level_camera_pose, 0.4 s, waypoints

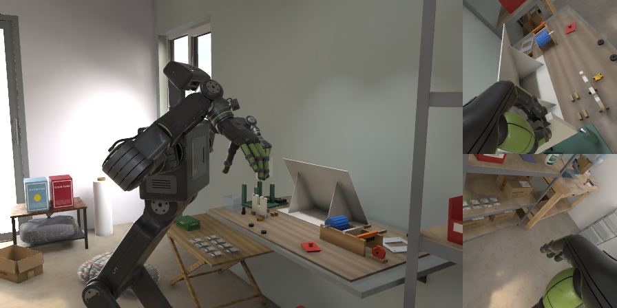R 35 184 988, 0 100 0, 84 0 -54, 96, tips 15 -12 123, 21 106 124, 4 106 125, -13 107 122, -28 104 102. L 152 320 1980, 1 100 -2, -64 2 77, 4, tips 16 -36 124, 24 -55 126, 7 -55 125, -10 -43 56, -22 -42 51. Base. Camera 571, 0 14 99, 100 0 0
R509546497500600500584500446096t500500500i500500500m500500500r500500500l500500500 L538580745501600498436502577004t500500500i500500500m500500500r500500500l500500500 B500500500

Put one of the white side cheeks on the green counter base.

L538588746500600497433502574000t504473488i496516493m498514492
